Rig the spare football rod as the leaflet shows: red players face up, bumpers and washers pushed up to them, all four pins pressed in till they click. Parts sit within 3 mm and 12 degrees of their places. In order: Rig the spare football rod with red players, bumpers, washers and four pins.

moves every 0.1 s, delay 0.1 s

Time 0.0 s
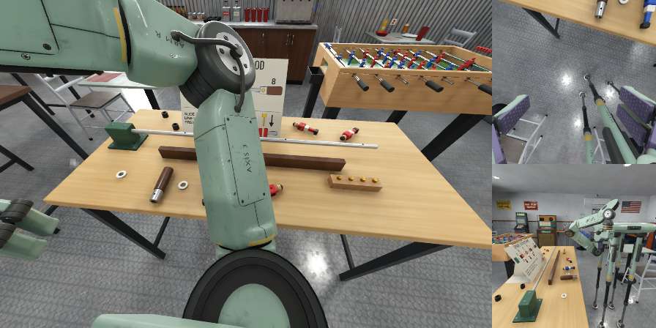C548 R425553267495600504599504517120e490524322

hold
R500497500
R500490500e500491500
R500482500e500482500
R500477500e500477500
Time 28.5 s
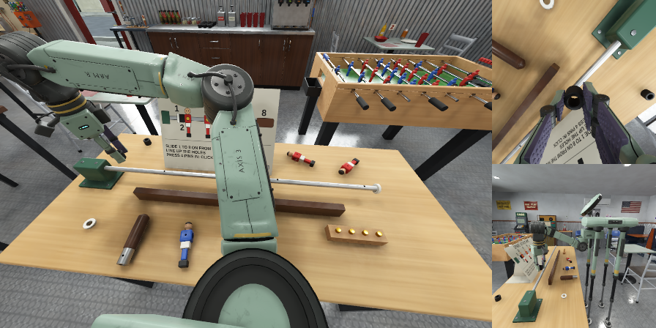C548 R408584340507600505443500582026e493540332

B500485500
B500481500
B500478500
B500474499
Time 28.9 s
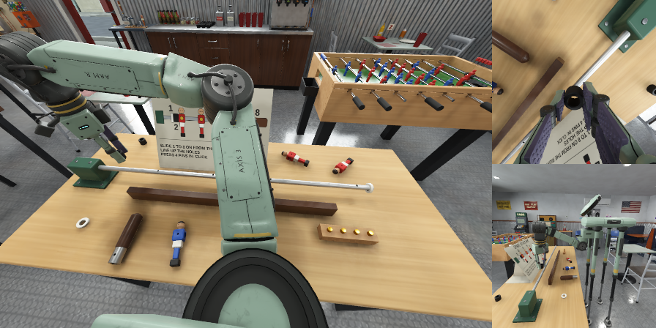C548 R408584340507600505443500582026e492540332

B501471499
B501467500
B501465500
B500462500
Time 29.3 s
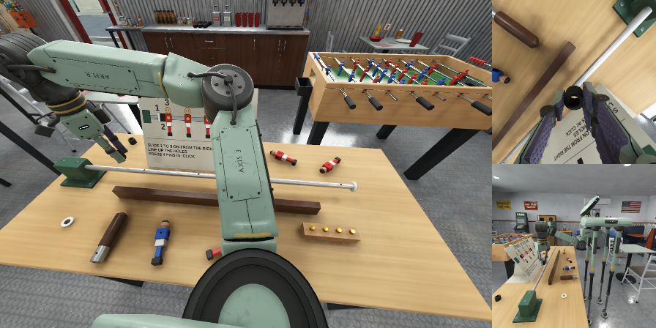C548 R408584340507600505443500582026e491540332

B500460499
B500458500
B501456500
B501455500
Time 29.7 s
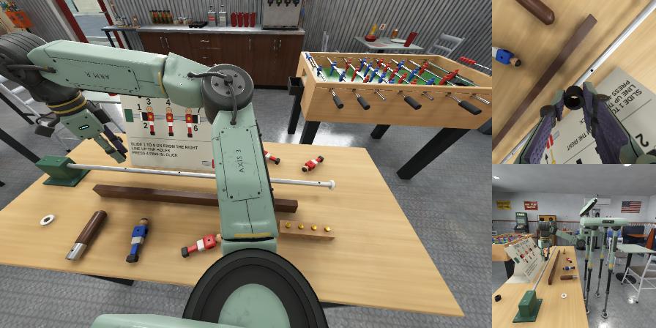C548 R408584340507600505443500582026e491540332

B501455499
B500455499
B500454499
B501454500
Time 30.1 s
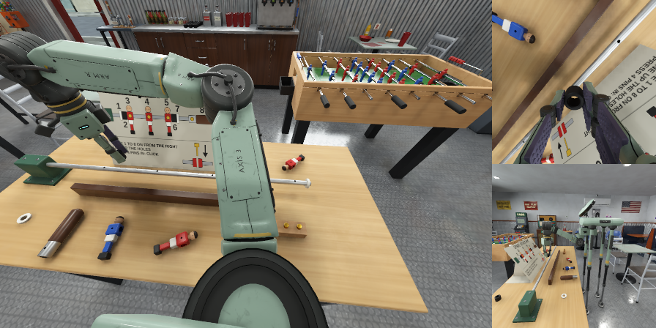C548 R408584340507600505443500582026e490540332

B501456500
B501457500
B500457499
B500460499
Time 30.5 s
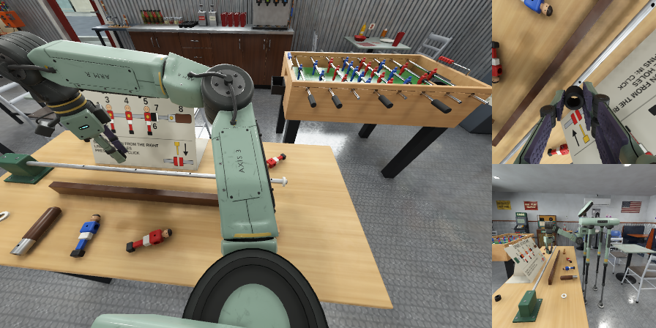C548 R408584340507600505443500582026e491540332

B501463500
B501465500
B501467500
B500471499
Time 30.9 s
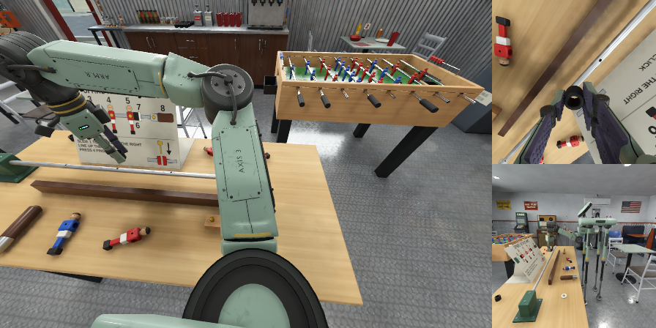C548 R408584340507600505443500582026e491540332

B500474500
B500479500
B500483500
B500486500
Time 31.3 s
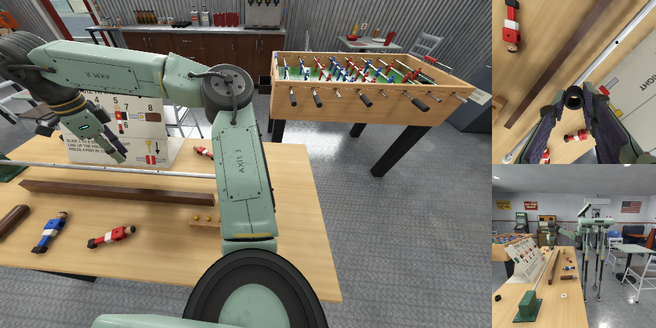C548 R408584340506600505443500582026e492540332

B500490500
B500494500
hold
hold
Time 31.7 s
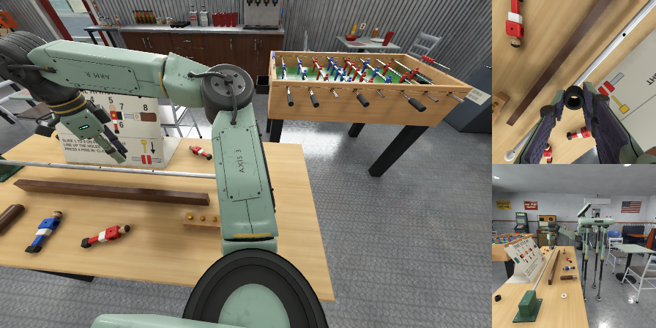C548 R408584340506600505443500582026e493540332

hold
hold
hold
hold
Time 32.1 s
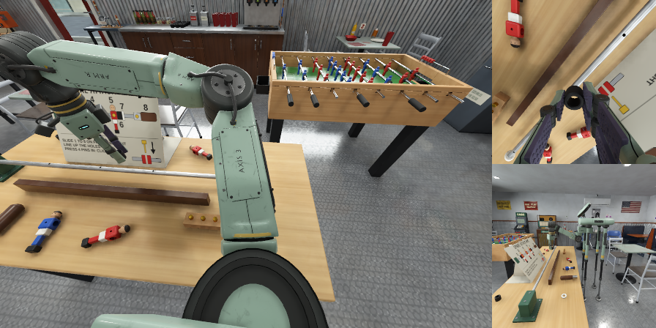C548 R408584340507600505443500582026e493540332

R502501501
R506502502499500501500
R509503504499500502500
R512503505498501503500e518499501
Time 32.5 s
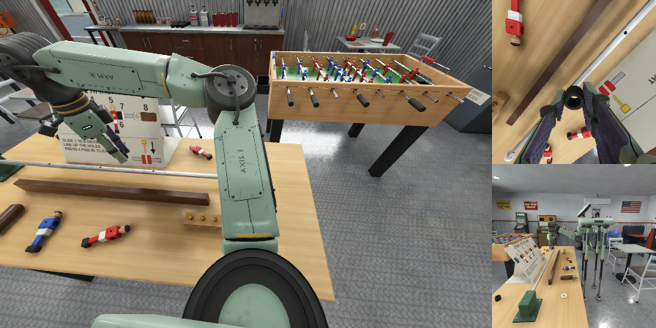C548 R410585340506600504443500582026e494540332

R516504506498501503500e522497500
R519505506497501503500e526499500
R522506507496501504500e531501500
R525506508496501506500e535501499
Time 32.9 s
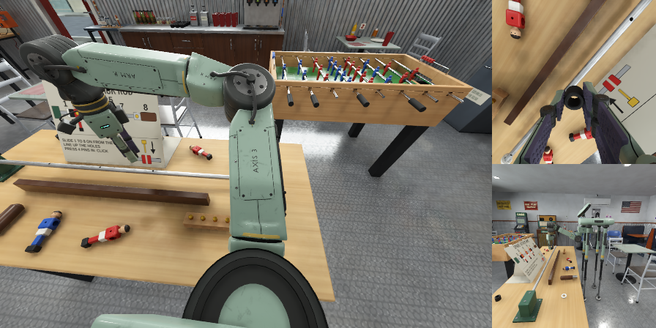C548 R416587343501600501444500583026e503539332

R528506507496501506500e540501497
R530506506495502507500e542502495
R531505505494502508500e545503493
R534504505493502509500e548504490
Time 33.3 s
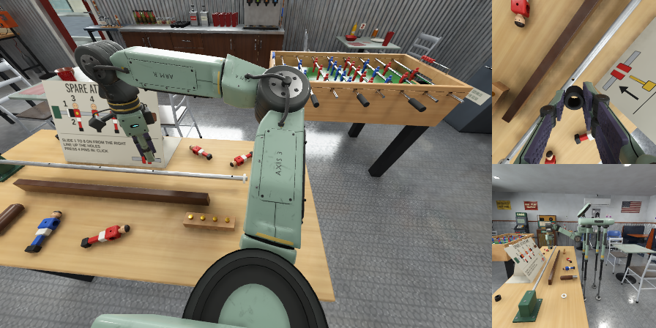C548 R428589346491599495446500584026e519540331

R536502503493501510500e549505486
R537502502492501512500e551507482
R538500501491502513500e552509479
R539498500490503515500e553512475
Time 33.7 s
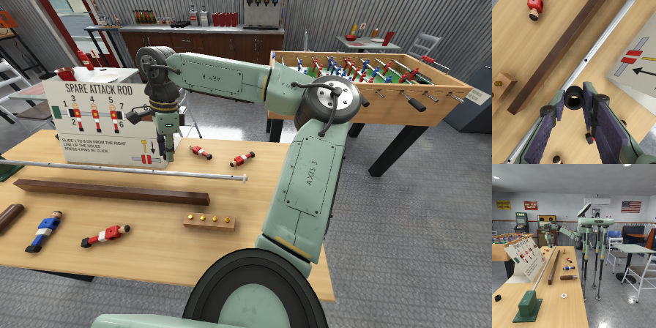C548 R443590347475596485447500585026e539542326

R540495497490503517500e552515471
R542493496489504519500e552518466
R543489495488504520500e549520463
R543486494488505522500e546522460
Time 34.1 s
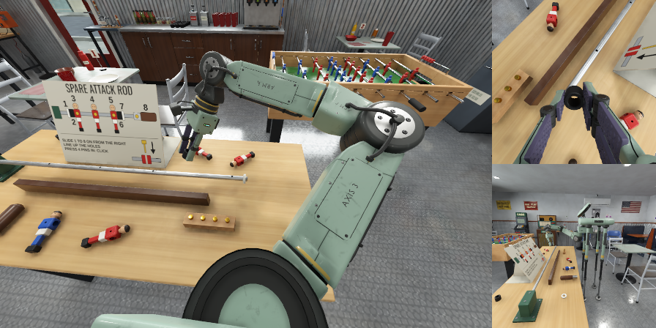C548 R460588346451583474452500588026e562548313

R543483493488507523500e541520457
R543481493488509523500e538519453
R542479493490510522500e532517452
R540477492492511521500e527513450
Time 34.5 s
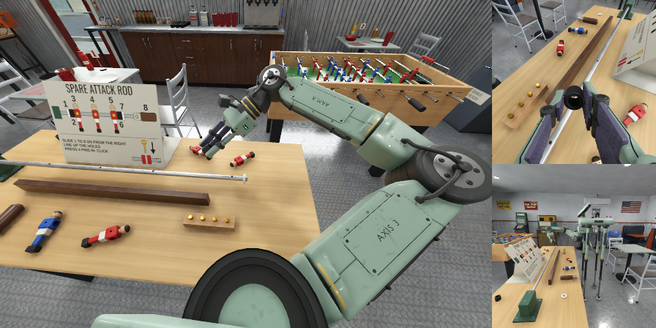C548 R478581343424558469462500593026e580557295

R538476492493512520500e522510450
R536477493495512518500e517507451
R534478494496512515500e513505453
R531480494497512513500e509502456
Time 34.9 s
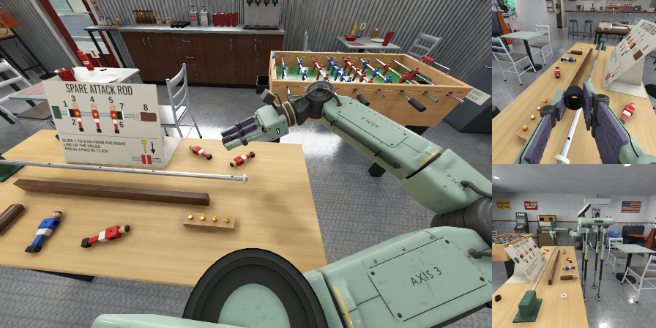C548 R494571340407532481479500598026e590561274

R527481494498512511500e506500458
R525484494499511509500e504500460
R523485494500510508500e501498465
R519487495500508507500e500499471
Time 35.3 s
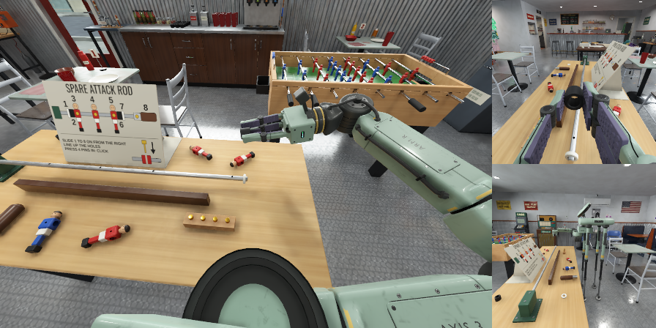C548 R505563337402517497496500600026e592561255

R516489496500507506500e499499476
R513491497500506504500e499500481
R510494498500505503500e499500484
R506496498500503502500e499499491
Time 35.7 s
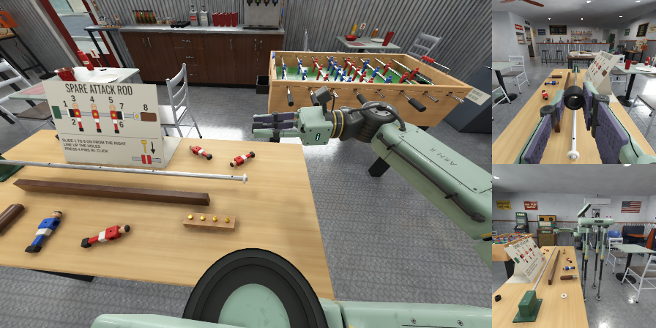C548 R512559336401510507507500600026e592560244

R503499499e499498496
hold
R500500500
hold
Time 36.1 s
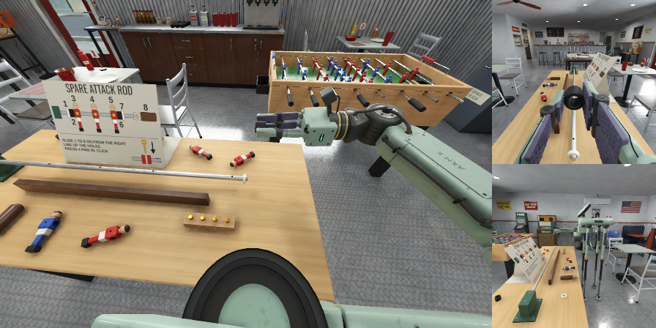C548 R513558335401509509509500600026e592560242

hold
R500517500
R500534500
R500548500e504523500
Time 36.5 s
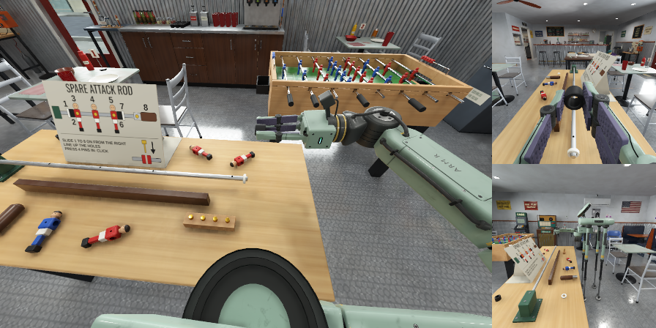C548 R513563335401509508508500600026e592561242

R500551500e503521500
R500553500e502521502
R500555500e502524502
R500554500
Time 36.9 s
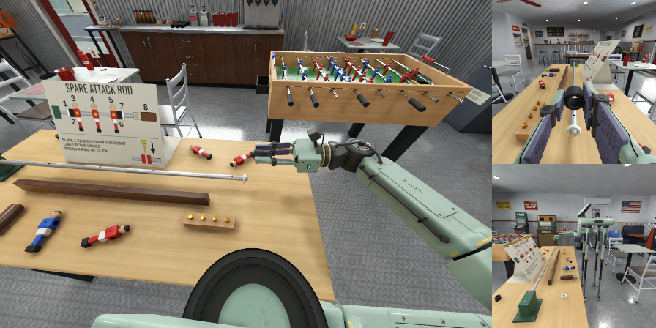C548 R513584335401508508508500600026e594571242

R500553500
R500549500e500520505
R500541500
R500525500
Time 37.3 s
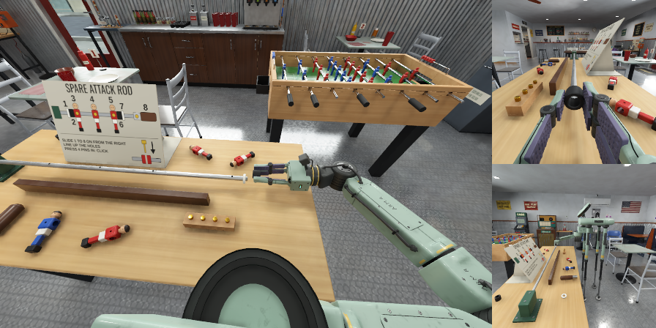C548 R513605335401508508508500600026e594583243

R500509500
hold
hold
R495499500500499502500
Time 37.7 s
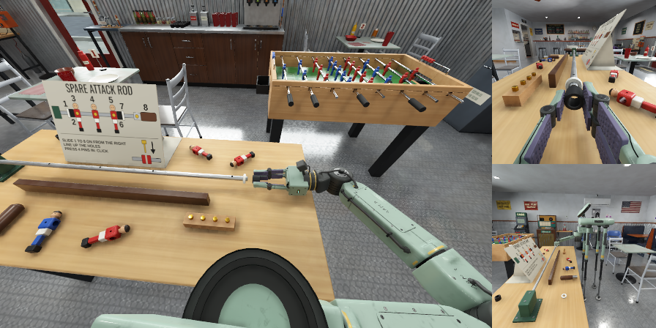C548 R513610335401509508508500600026e594585244

R490499500500498503500
R488499500
R489500501
R489500501
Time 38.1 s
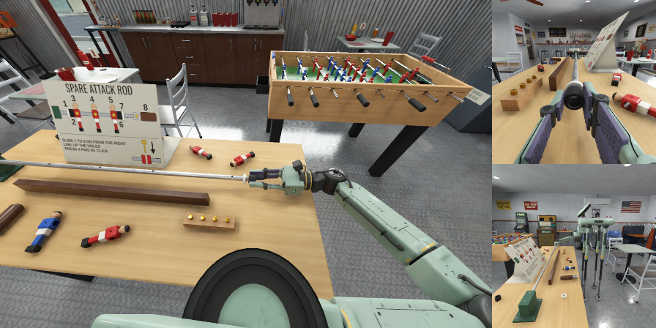C548 R509609335400506506507500600026e594587246

R488500501
R492500501
R497500500
hold
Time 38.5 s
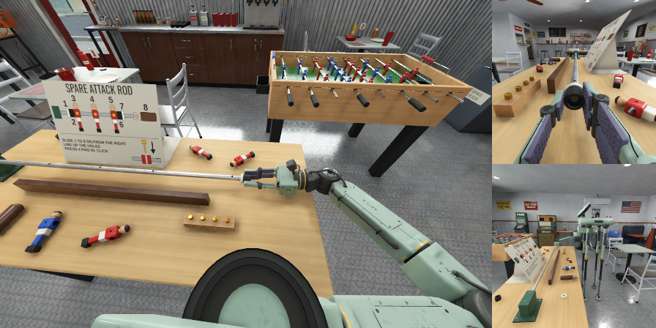C548 R505609336400506507507500600026e594588247

hold
R491500501e500498506
R483500502500499500514e501499508
R485500501e500501508
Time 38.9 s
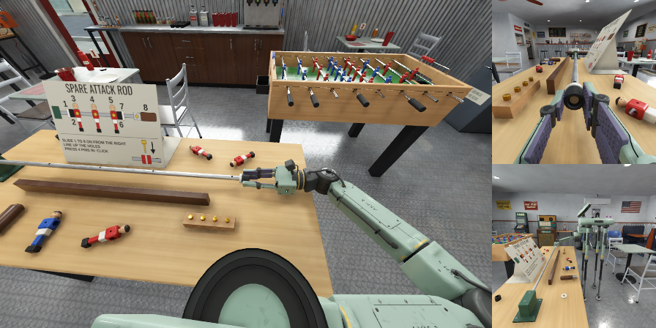C548 R503609336400506506506500600026e594588248

Re500501502
hold
R502498500
R510489500
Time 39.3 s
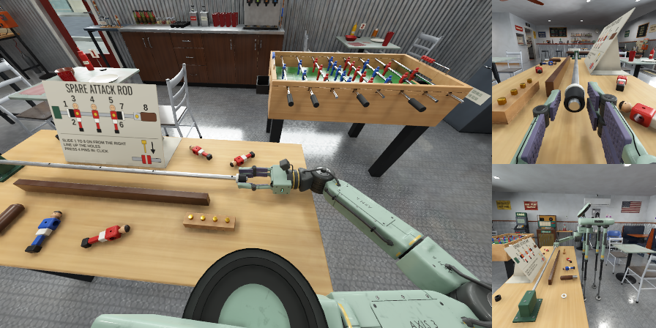C548 R500609336400506506506500600040e594588250

R518480500
R517477503500497497500
R507479508500492494540e501475523
R491483519501485490540e498467553
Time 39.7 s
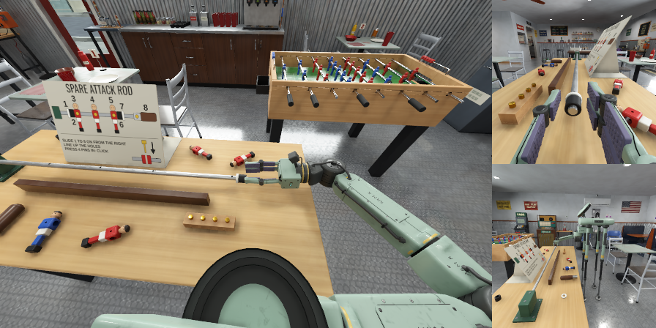C548 R506602337400509503503500600040e594584248

R476486528501480487540e491466575
R466488534502478486540e480466587
R462492535503479486540
R459494536505479486540
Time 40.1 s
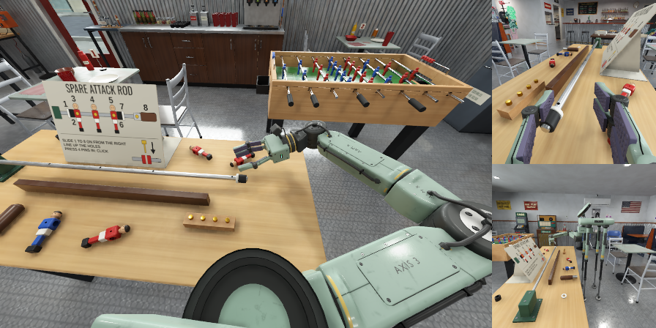C548 R496596348407527476475500597065e590570276

R459497535506480487540
R458499536507480487540e445482572
R458502535507481487533e439483564
R458504534508481488500e433488557
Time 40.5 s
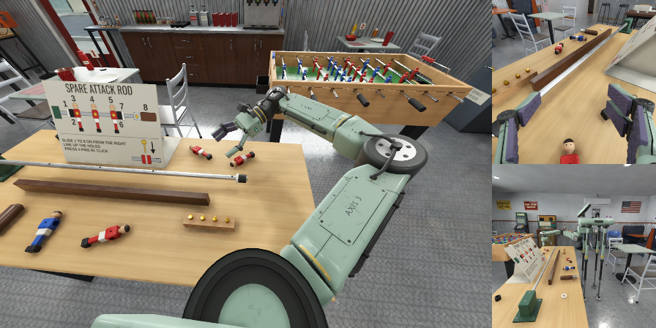C548 R479595363425546454448500585100e571562309

R458507534509481489500e426493553
R459511533510481490500
R461514530511481490500
R468519522510483492500
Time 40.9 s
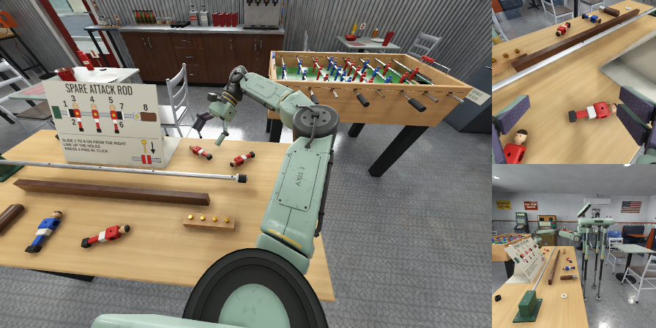C548 R462598377448563442426500567120e541559331

R480522513508488494500
R491516506505493497500
R498507503
hold
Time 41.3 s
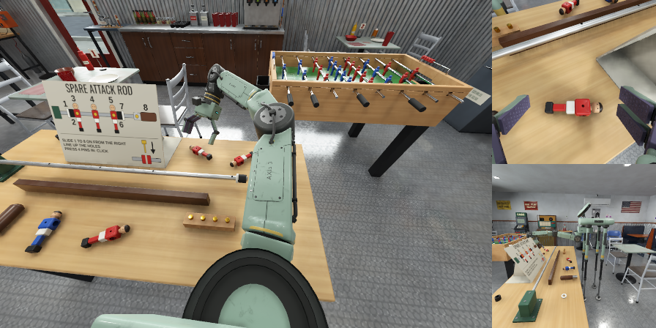C548 R454604382462571441416500554120e520561338

hold
hold
hold
R499511498
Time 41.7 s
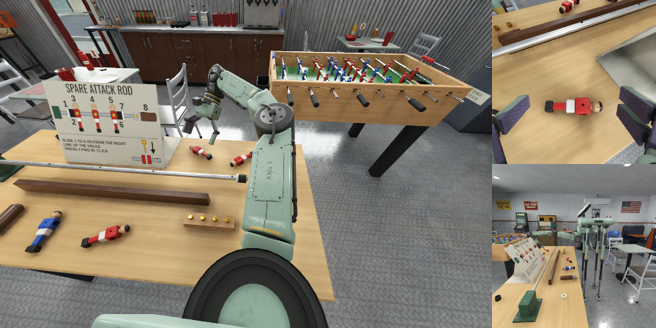C548 R454604382462572441416500554120e520561338

R497522496
R497527495
R497524495
R497522496e503505500
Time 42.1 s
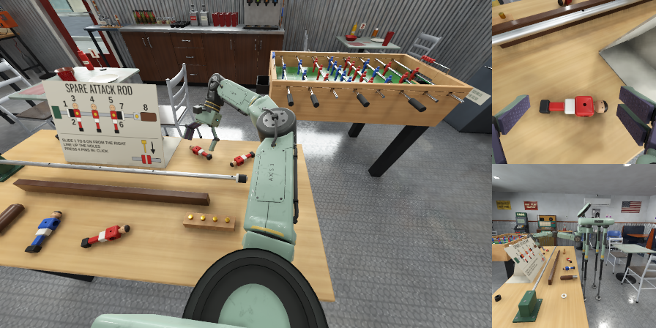C548 R453613380462572441416500554120e522564338

R498519497e502503500
R499513498e502504500
R500508499
R500503500
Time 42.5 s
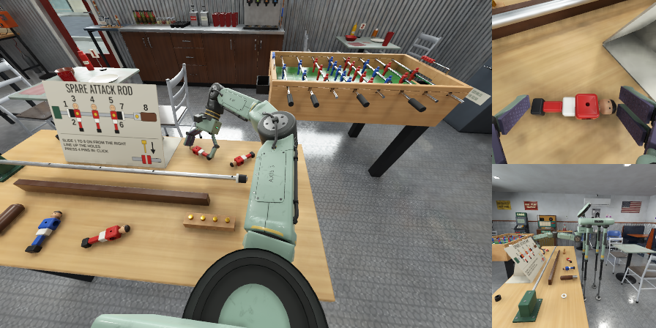C548 R452620379462572441416500554120e523567339

R500501500
R500500500500500500480
hold
hold
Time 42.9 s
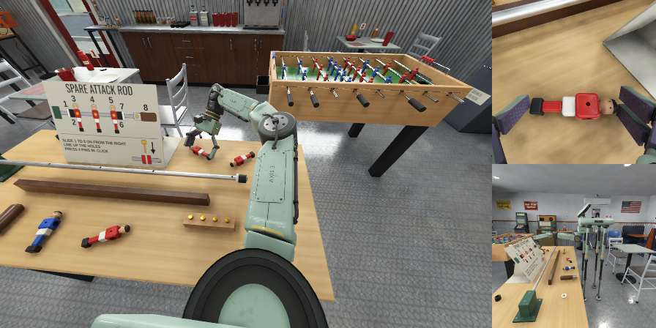C548 R453620379462572441416500554119e523567339

hold
hold
hold
hold
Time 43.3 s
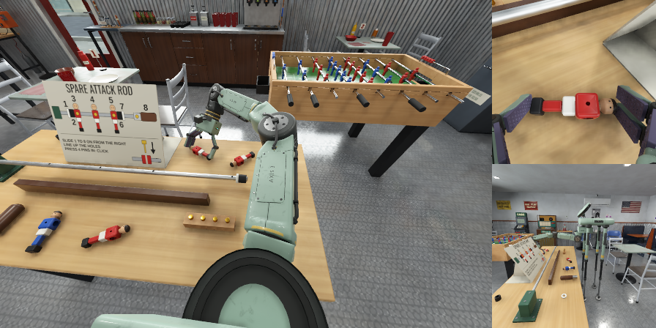C548 R453620379462572441416500554114e523567339

hold
hold
hold
R501485499
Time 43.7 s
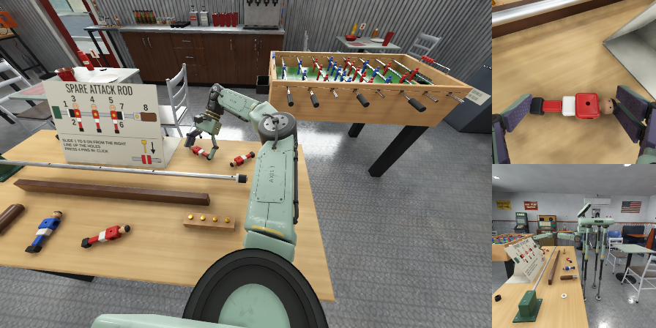C548 R453620379462572441416500554114e523567339

R503469496500502499500
R510458487501506499500
R518458477500510500500
R527461469500512501500e558466468
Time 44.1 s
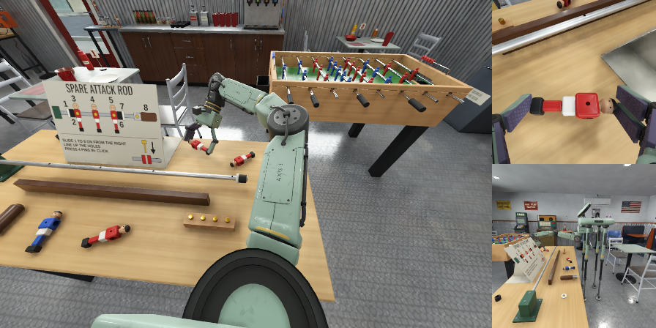C548 R455608376460573444419500559114e528561336

R532468463499513501500e561470461
R535475460499514500500e562483457
R537479460499515500500e562497454
R539484460499515501500e559503449
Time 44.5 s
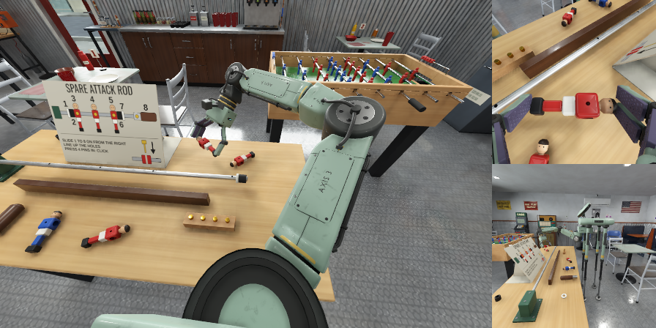C548 R468595361450573454432500574114e553549321

R541487461499515501500
R544490462499516500500
R546494464499517500500e543502432
R547499467499519501500e539514430
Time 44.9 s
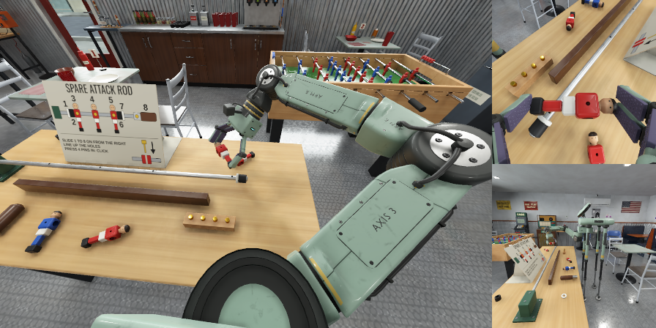C548 R486590345440573467451500587114e575548297

R550504470499521501500
R550511475499522500500
R548518480499523500500
R536526487499522500500e507507439
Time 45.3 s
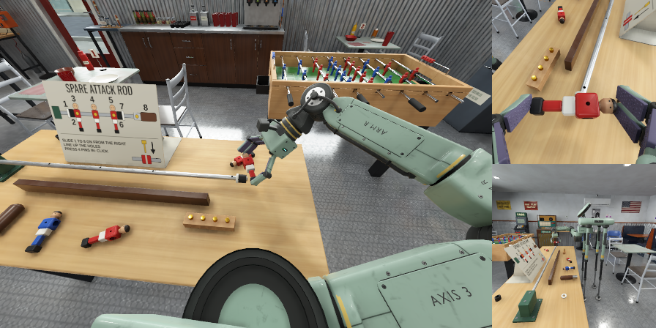C548 R506593333432572487480500598114e589553266

R520531494499519499500
R501532499500514499500
R487528501500509499500
R488517501500505500500
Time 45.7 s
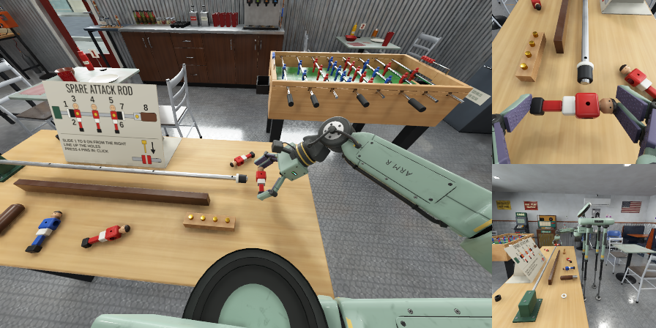C548 R512606331431572503505501600114e591556247

R495506500
hold
hold
R495499501499501500500
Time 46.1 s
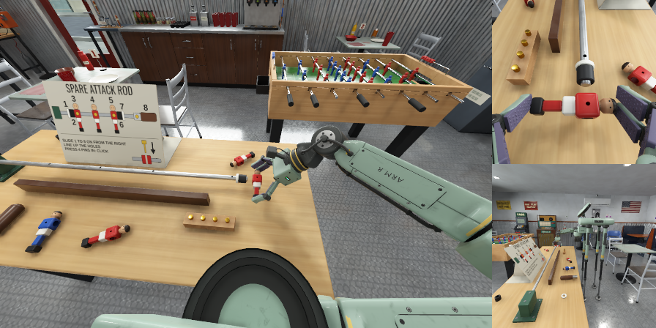C548 R509608331431572505508501600114e591557247

R489499501498501501500
R488499501
R489500501
R489500501
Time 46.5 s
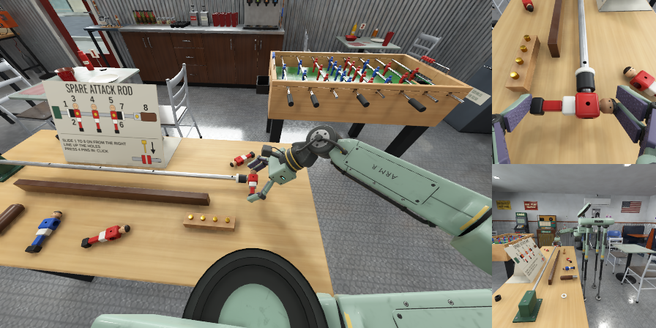C548 R506608331430572504509503600114e591556249

R488500501
R491500501
hold
hold
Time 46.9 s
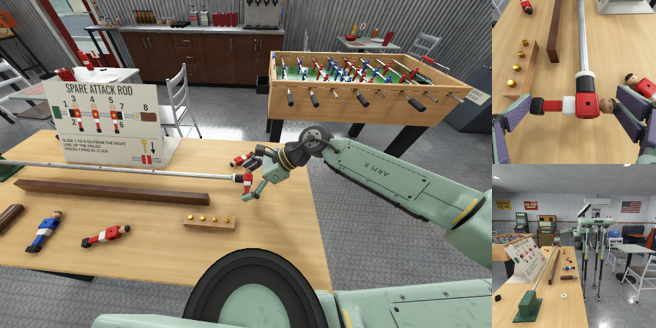C548 R502608332430572504509502600114e591555252

hold
R482500502e497490512
R463500503
R450500504
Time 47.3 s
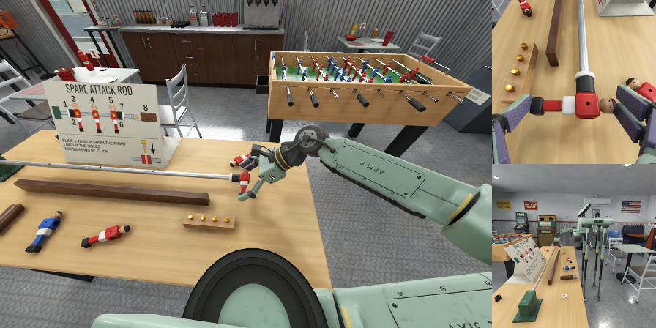C548 R497608332430571504509503600114e591554254

R447500505e490488543
R445499505e487492548
R444499505e485495550
R444500505e482501553
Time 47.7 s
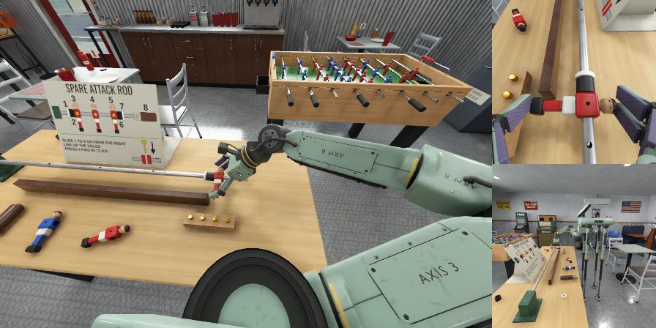C548 R475608334431572504509503600114e586547272

R445500505e478501553
R444499505e473502554
R444499505e469503553
R443499505e464504552
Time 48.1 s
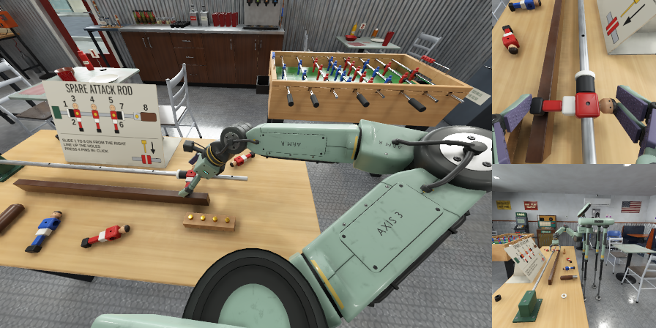C548 R452608336431572504508503600114e577547294

R444500505e460501548
R444499505e457503545
R445499505e456508542
R444500505e453509539
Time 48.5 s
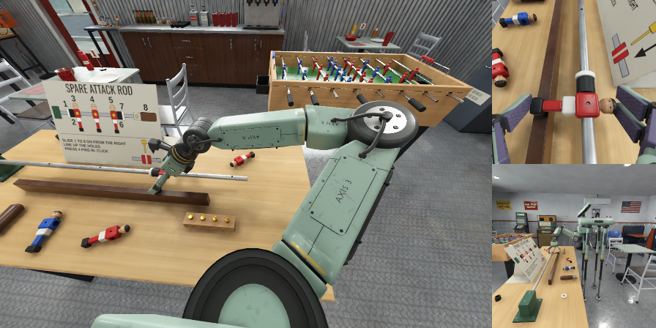C548 R429608338431572504509503600114e561548314

R444500505e449502533
R444500505500501500500
R444499505
R444499505
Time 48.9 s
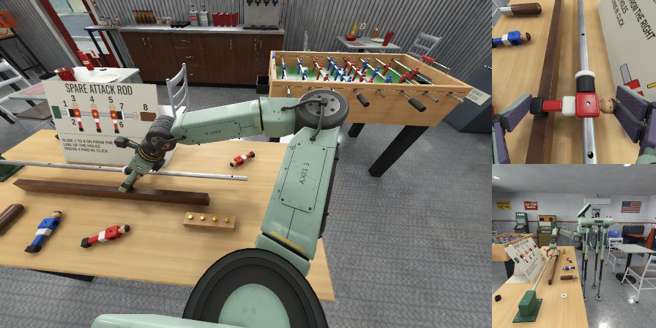C548 R405608340431572504509503600114e540549329

R445500505
R444500505
R445500505
R445500505
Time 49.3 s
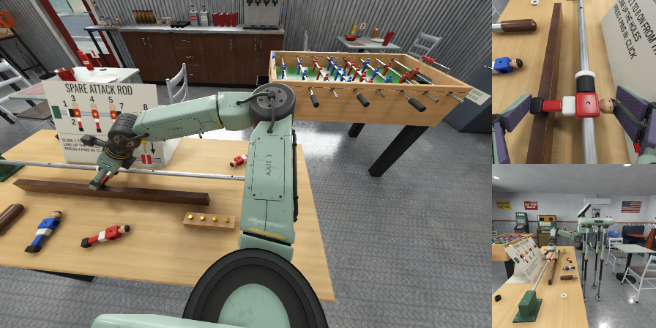C548 R382608342431572504509503600114e517549335

R445500505
R445500505
R445500505
R448500505
